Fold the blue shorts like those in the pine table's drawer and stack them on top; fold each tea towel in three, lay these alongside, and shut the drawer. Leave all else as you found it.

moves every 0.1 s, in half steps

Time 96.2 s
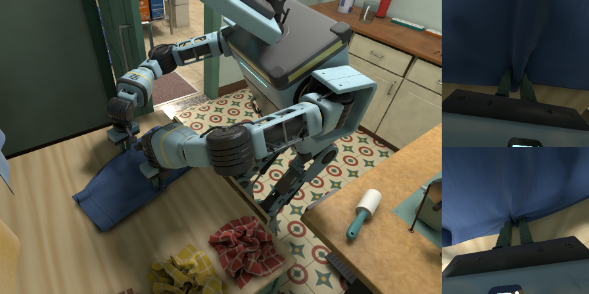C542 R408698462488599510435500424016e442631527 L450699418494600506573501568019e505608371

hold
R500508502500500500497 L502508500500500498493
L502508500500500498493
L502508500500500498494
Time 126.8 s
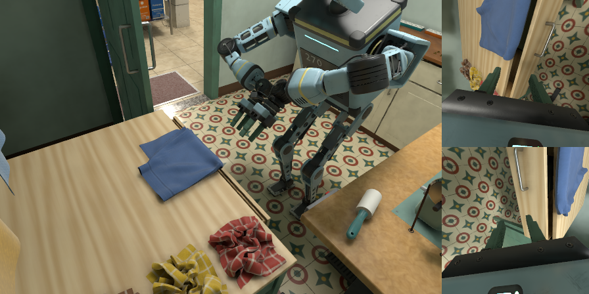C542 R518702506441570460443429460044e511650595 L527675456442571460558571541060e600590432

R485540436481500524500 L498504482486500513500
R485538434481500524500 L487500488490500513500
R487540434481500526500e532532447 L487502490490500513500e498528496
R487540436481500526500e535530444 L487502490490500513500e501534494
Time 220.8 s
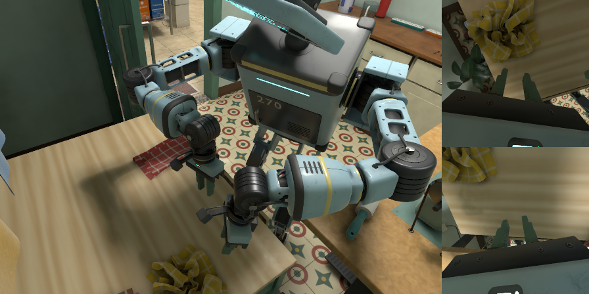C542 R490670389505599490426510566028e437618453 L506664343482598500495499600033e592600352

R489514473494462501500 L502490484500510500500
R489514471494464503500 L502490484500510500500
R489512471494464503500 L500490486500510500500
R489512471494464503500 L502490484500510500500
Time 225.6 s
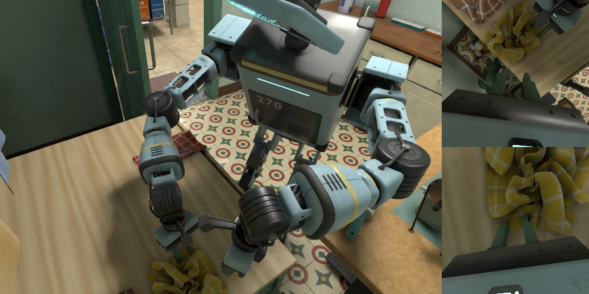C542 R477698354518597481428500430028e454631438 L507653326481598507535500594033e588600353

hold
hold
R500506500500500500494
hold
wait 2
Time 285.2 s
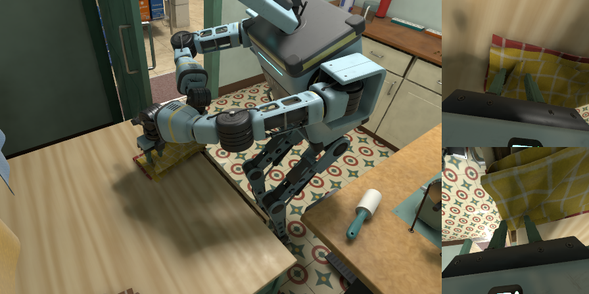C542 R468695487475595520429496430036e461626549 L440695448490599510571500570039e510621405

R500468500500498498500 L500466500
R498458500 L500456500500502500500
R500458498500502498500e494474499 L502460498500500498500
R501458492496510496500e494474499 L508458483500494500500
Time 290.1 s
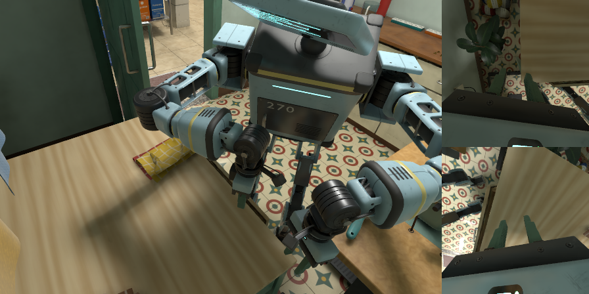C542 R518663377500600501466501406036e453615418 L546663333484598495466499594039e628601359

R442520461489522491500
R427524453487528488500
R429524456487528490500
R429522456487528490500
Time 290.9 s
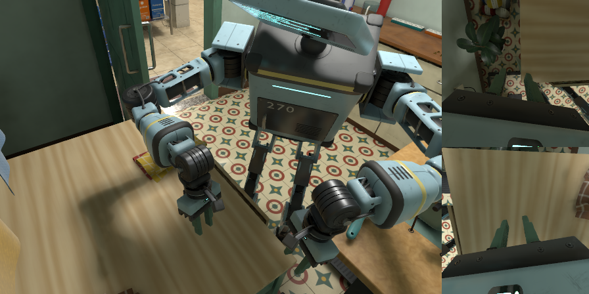C542 R489672358511597480432493427030e441622434 L546663333484598495466499594039e628601359

R429522454487528490500
R427522453485528490500
R427522453485526490500
R427522453487528490500
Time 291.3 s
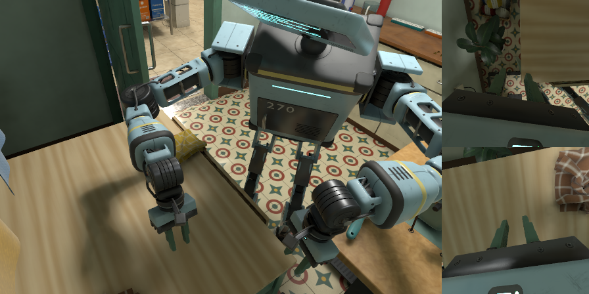C542 R473677348514594468418493443030e439625438 L546663333484598495466499594039e628601359

R429522454487528490500
R427520453485528490500
R425522453485528490500
R427522453487528488500e509510493
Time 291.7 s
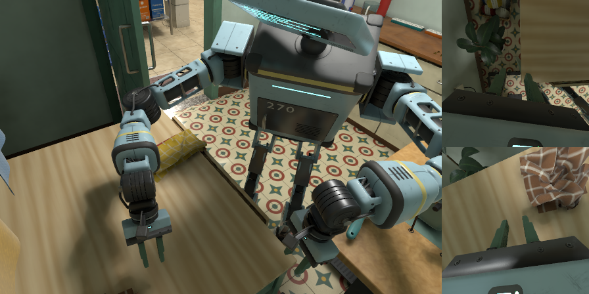C542 R457681338513589457408495462030e439629438 L546663333484598495466499594039e628601359

R427522453487528488500
R427520453485528490500
R432520458487526492500
R457512475493516495500
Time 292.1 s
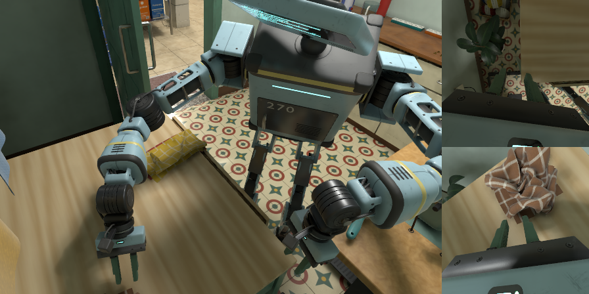C542 R442686329510584446402499481030e443631434 L546663333484598495466499594039e628601359

R485504490
hold
hold
hold
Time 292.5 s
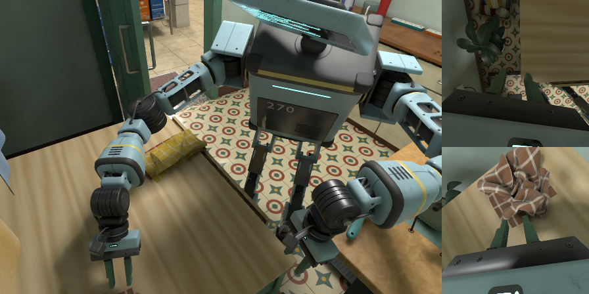C542 R440687327509583445401500484030e444632433 L546663333484598495466499594039e628601359

hold
R495516487502488500500
R491530477502476500500
R496532479502480500500
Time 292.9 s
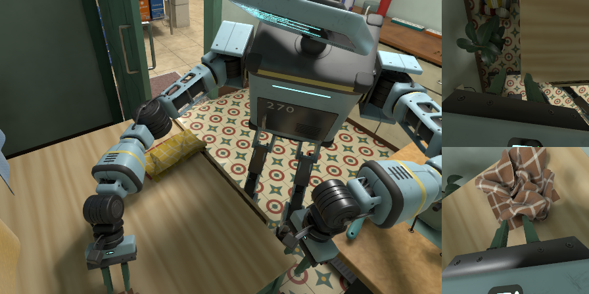C542 R439691324515584447404500473030e449633428 L546663333484598495466499594039e628601359

R501526490
R502524496
R500524496
R500514496
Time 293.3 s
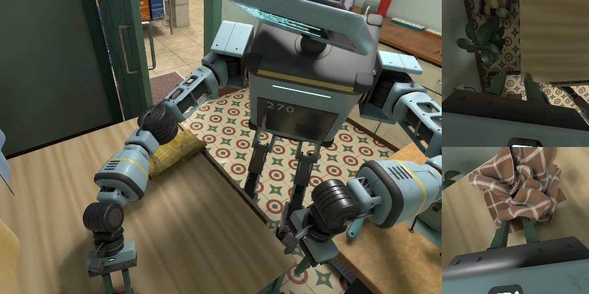C542 R439696323516584448404500472030e453634424 L546663333484598495466499594039e628601359

hold
hold
hold
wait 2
R500502500
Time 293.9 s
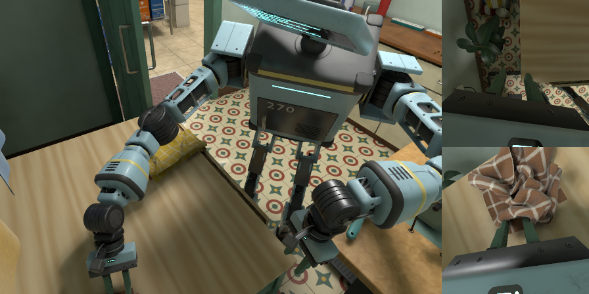C542 R439696323515584448404500472030e454634424 L546663333484598495466499594039e628601359

R500506500
R500508500
R500508500
R500508500
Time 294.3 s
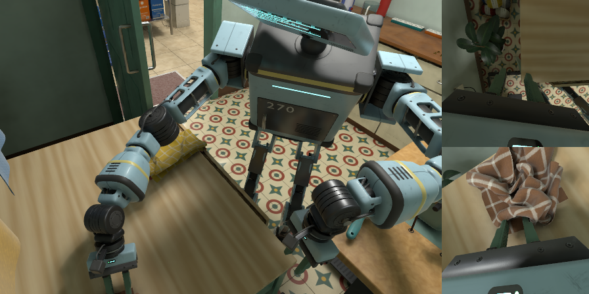C542 R439697323515584448404500472030e454635423 L546663333484598495466499594039e628601359

R500508500
R500506500
R500508500
hold
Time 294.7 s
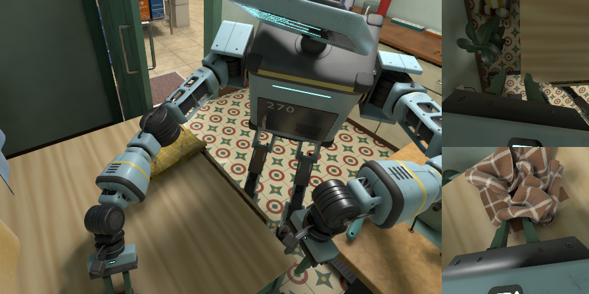C542 R439698323515584447404500472030e455635423 L546663333484598495466499594039e628601359

hold
R500510500
hold
hold
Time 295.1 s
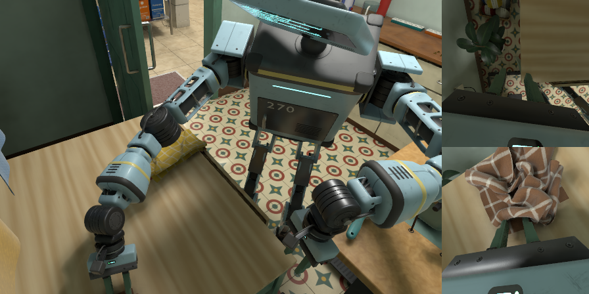C542 R439698323515583447404500472030e456635423 L546663333484598495466500594039e628601359

R502508502500500500495
R500508502
hold
hold
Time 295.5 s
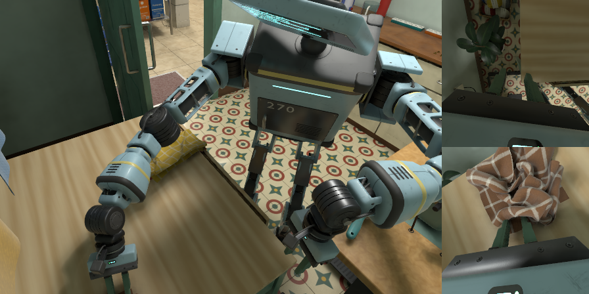C542 R439698323516583447404500472025e455635423 L546663333484598495466499594039e628601359

R498508500502500500497
hold
R498510502502500500496
hold
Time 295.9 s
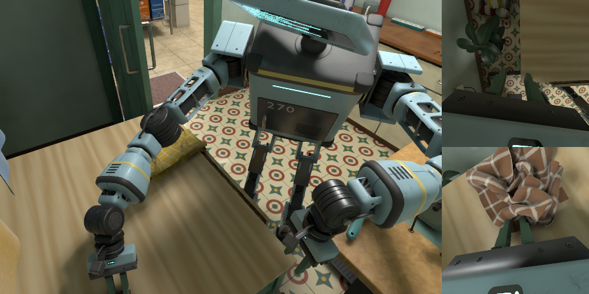C542 R439698323516583447404500472018e456635422 L546663333484598495466499594039e628601359

R498508502502500500497
hold
R498508502502500500496
hold
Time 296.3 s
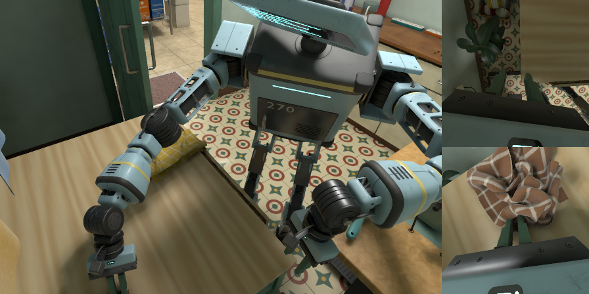C542 R439698323516583447404500472012e456635422 L546663333484598495466499594039e628601359

R498508502502500502494
R496508502500500502494
R496508502500500500495
hold
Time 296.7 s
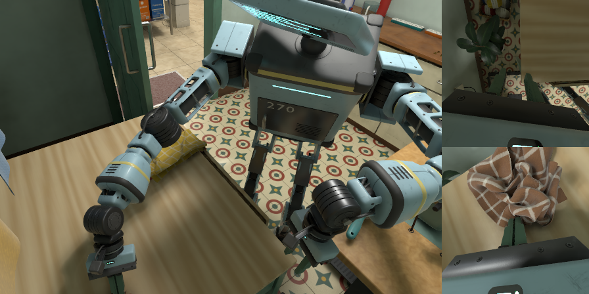C542 R438698323515583447404500472002e456635422 L546663333484598495466499594039e628601359

hold
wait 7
R497498512 L496500502
R495488524504500500500 L492500503
R495480530 L492500503
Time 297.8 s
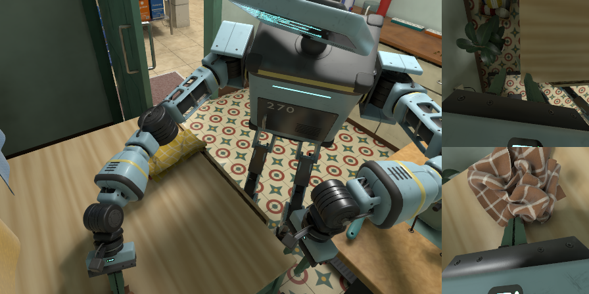C542 R438697324515584447404500472002e452635426 L546663333484598495466499594039e628601359

R499476530 L492500503
R499476530 L494502503
R498478532502500500500 L491500505
R499486544504498500500 L485500506500504500500
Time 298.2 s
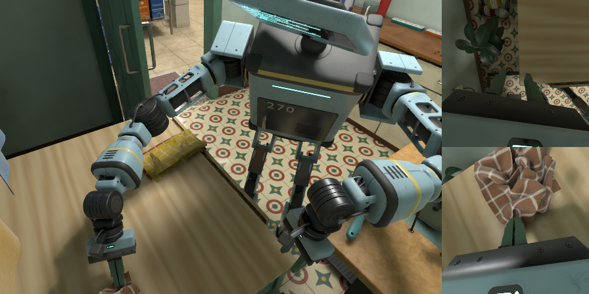C542 R437692331515584448404500472002e444634434 L544663334484598495466499594039e626601359

R501492559506498501500 L481500508500506502500
R502496569508496501500 L479502510500508502500
R502496569508496503500 L479502510500508502500
R502498569508496503500e467484557 L477500509500508500500
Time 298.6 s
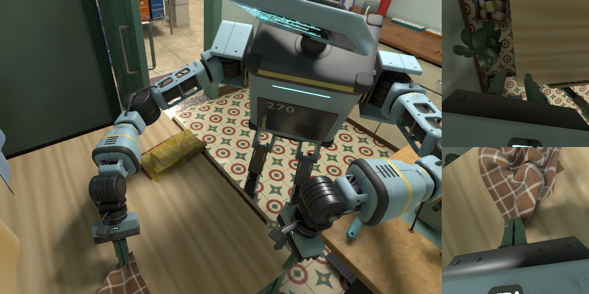C542 R437690345514587453405499470002e436633447 L539663336482598495471499596039e623602359

R502498569508496501500 L477500507498508500500
R502496569508496501500 L477500507498510502500
R504498569508496501500 L479500508500508502500
R504498567508496501500 L479500510500508502500
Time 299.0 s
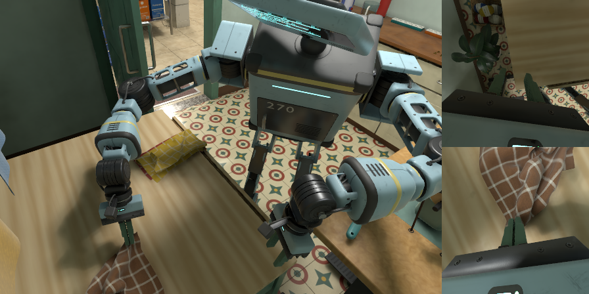C542 R438690358514589457405500468002e430630459 L535663337481598496477500597039e619602359

R502498567508496503500 L479500510500508502500
R502496569506496503500 L479500508500508502500
R502496569508496501500 L479500508500508502500
R502496569508496501500 L477502509500508500500e477498503
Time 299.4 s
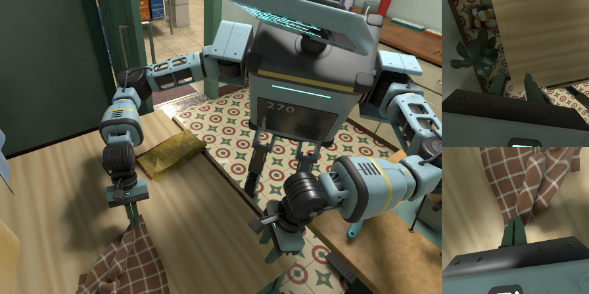C542 R438689374513592463406500465002e427626471 L530663339480598497483500599039e615603359

R504498567508496501500 L477502509500508500495e477498503
R519500561508496503500 L474500513500512502500e479498504
R534500556508496503500 L470500515500514502500
R542500553508496503500 L468500516500516502500
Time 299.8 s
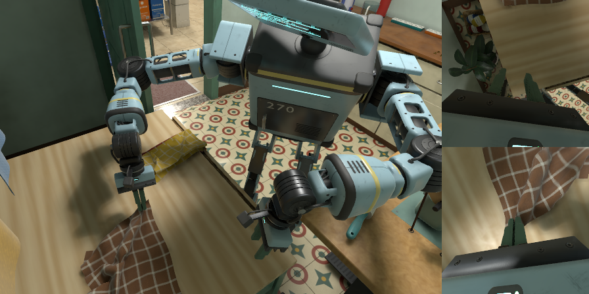C542 R441688386513594467407500463002e425622480 L525663341479598498490499600039e610603360

R542502553508496503500 L468504518500516502500
R542500553508496503500 L466502518500516502500
R542498553508496503500 L468502516500514502500
R544500553508494501500 L468502518500514502500
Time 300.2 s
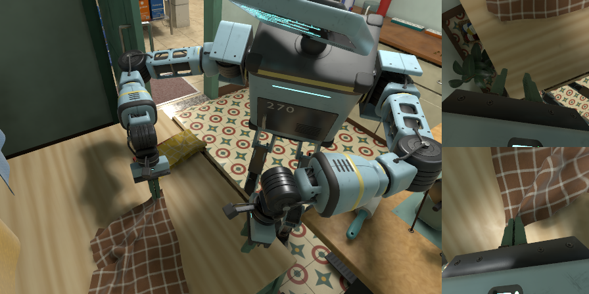C542 R451688399511596473408499460002e425620486 L517663345478597501503499600034e604604362

R542500553508494503500 L468502518500516502500
R542500553508496503500 L466500518500516502500
R542500553508496503500 L466502516500516504500
R542500555508496503500 L468502516500514504500
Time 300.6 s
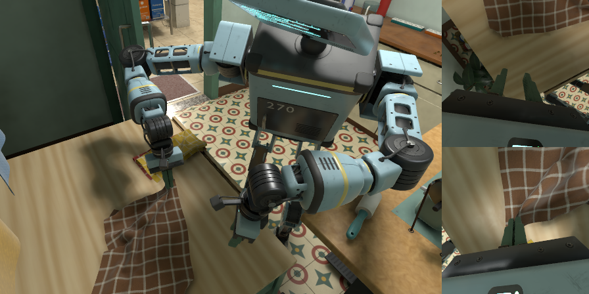C542 R459688409510597478409500458002e425617491 L511664348476597504513500599034e598606364

R542500553508496503500 L468502518500514502500
R542500553508496503500 L468500518500516502500e470498513
R540500551508496503500 L468502516500514502500
R525498531506496501500 L481500510500508502500
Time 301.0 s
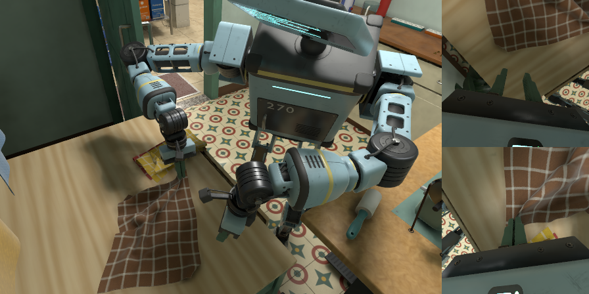C542 R469688422507598484411500455002e425616494 L503664353475597507525500597034e592606366

R509498511 L494500503500504500500
hold
hold
hold
hold
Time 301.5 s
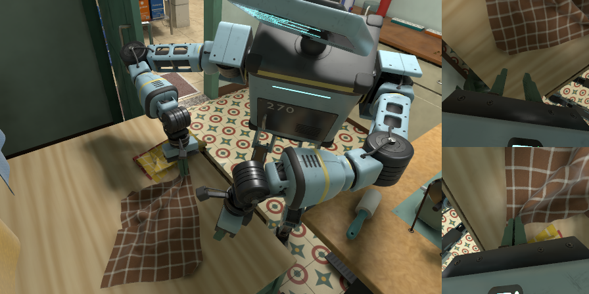C542 R470688423508599486411500454002e425616494 L502664353475597507527500596034e591607367

R500502498 L502500498 B500500499
R502502496 L504500496500498500500 B500500498
R503500494500498500500 L506500497 B499500497
R503500492 L507500495 B499500496
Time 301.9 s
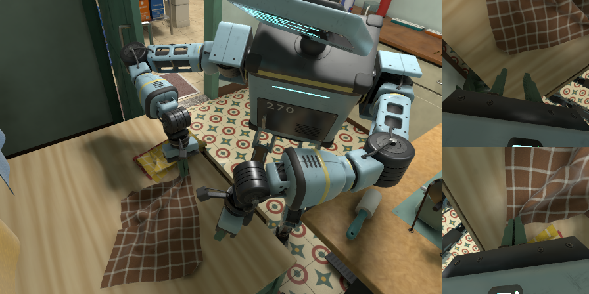C542 R470688423508599486411500454002e425617494 L502664353475597507527500596034e591607366

R505500493500498500500e499502488 L509500493500498500500 B499500495
R505500489500498500500e498500486 L511500491 B499499494
R504500486500496500500 L513500489500496500500 B499499493
R506500487500496500500 L513502489500496500500 B499499492
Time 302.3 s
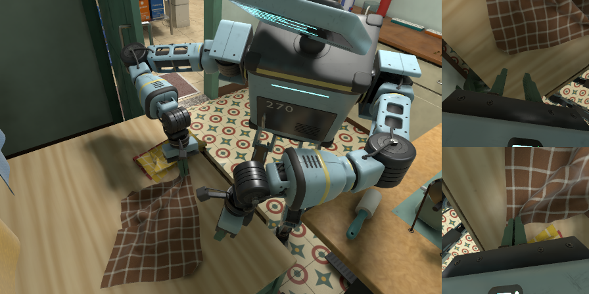C542 R470688423508599486411500454002e425617494 L502664353475597507527500596034e591606366

R508498485500496500500 L515500490500496500500 B499500491
R508500481500496500500 L517500488500496500500 B499500490
R510500479500496500500 L522500484500496500500 B498499489
R510500479500496500500 L522500484500496500500 B498499488
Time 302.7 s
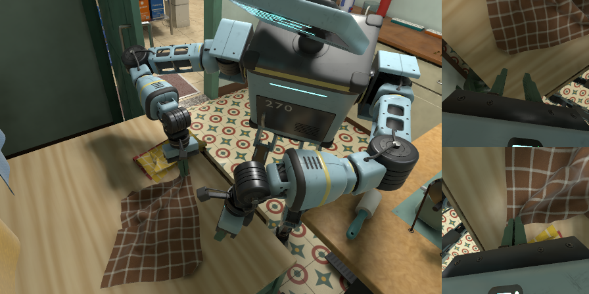C542 R470688423508599486411500454002e426620495 L503664353475597507527500596034e591606364

R510500479500494500500 L522498482500494500500 B498499487
R511500475500494500500 L524498481500494500500 B498499486
R511500473500494500500 L527500479500494500500 B498499485
R511500473500494500500 L529500479500494500500 B498499484
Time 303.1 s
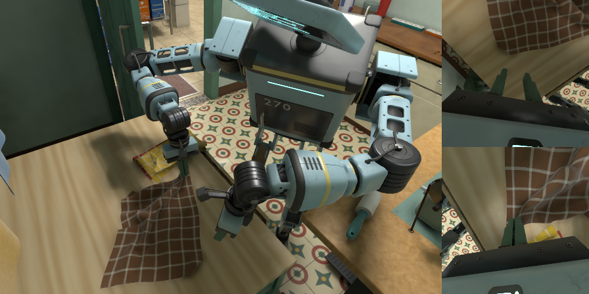C542 R470688423508599486411501454002e426623496 L502664353475597507527500596034e592607362

R513500471498492500500 L531500479500494500500 B497499484
R516500470500492500500 L531500477500492500500e529492489 B497499483
R516500468500492500500 L533500478500492500500 B497499482
R516500466500492500500 L533500476500492500500 B497499481
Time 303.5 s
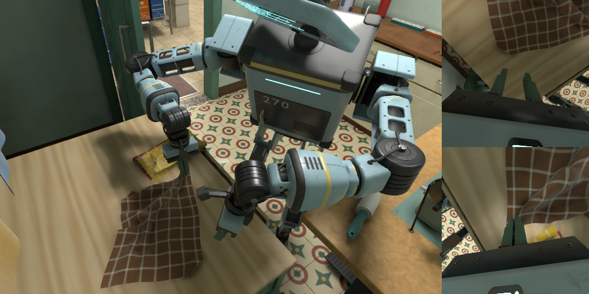C542 R470688423508599486411501454002e428626497 L503664353475597507526500596034e592605360

R516500466500492500500 L535504474500492500500 B497499480
R516500466500492500500 L537500474500492500500 B497499480
R516500464500492500500 L539498472500492500500 B497499479
R518500464500492502500 L539500472500492500500 B497499479
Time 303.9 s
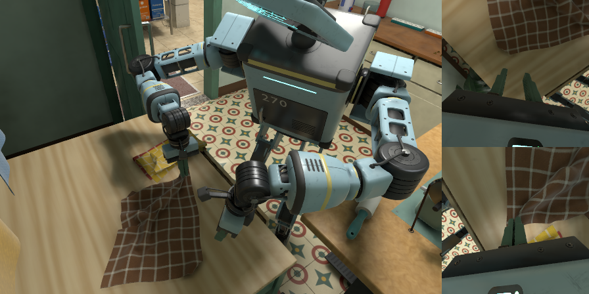C542 R470688423508599486411501454002e430630498 L503664353475597507527500596034e593606357

R518500462498492502500 L539500472500492500500 B497498478
R519500460500490500500 L540500470500490500500e538492488 B497498477
R519500460500490498500 L540500470500490500500 B496499477
R519500458500490500500 L542500471500492500500 B496499476
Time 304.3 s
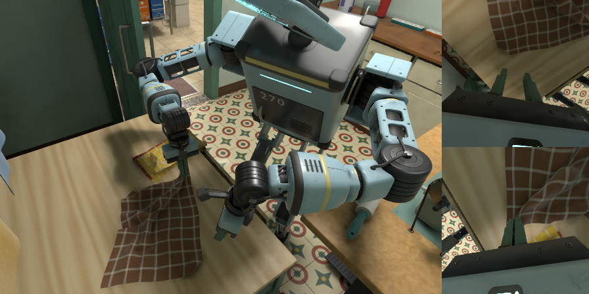C542 R470688423508599486411501454002e432633500 L503664353475597507526500596034e593605355

R521498458500490500500 L546500469500490500500 B496499476
R521500458500490500500 L544500469500490498500 B497498476
R521500458498490500500 L544500467500490498500 B497498476
R521500456498490500500 L544500467500490500500 B496498475
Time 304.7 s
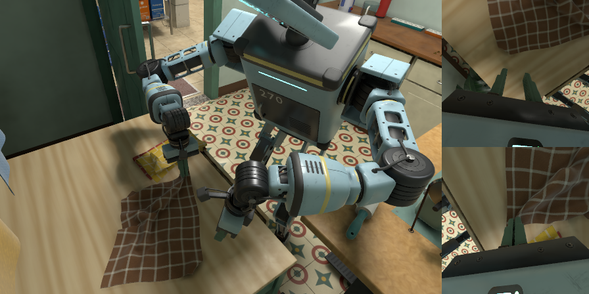C542 R470688423508599485411500454002e435635501 L503664352475597506526500596034e593605352

R521500456500490500500 L546500467502490500500e543492491 B496499475
R521498456500490500500 L548500469502490500500 B496499474
R521500456500490500500 L546500467500490500500 B496499474
R521502456500490500500 L544502467500490500500 B496498474
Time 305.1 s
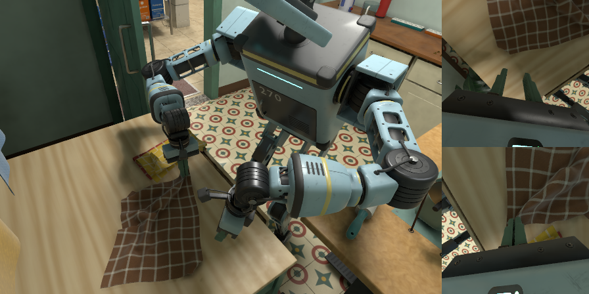C542 R471688423508599486411501454002e440637503 L503664352475597507526500596034e593604350

R521500454500490502500e510498449 L544498467500490500500 B496498475
R521498454500490500500 L546500467500490500500 B496498475
R521498454500488500500 L548500467500490500500 B496499475
R521500456500488500500 L546500467500490500500 B496499474
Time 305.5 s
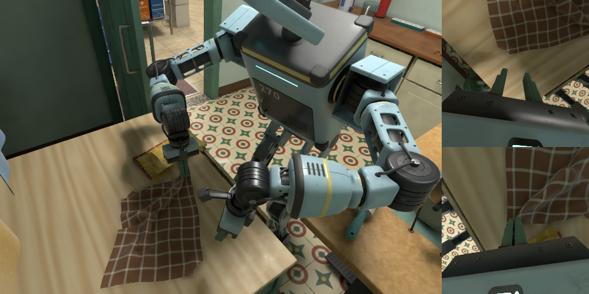C542 R471688423508599486412500453002e444637504 L503664352475597507526500596034e594605349

R521500456498490500500 L546500469500490500500 B496499474
R521500456498490500500 L544500469500490500500e547496495 B496498475
R521500458500490500500 L544500469500490500500e543492497 B497498476
R521500458500490500500 L544500467500490500500 B497498476
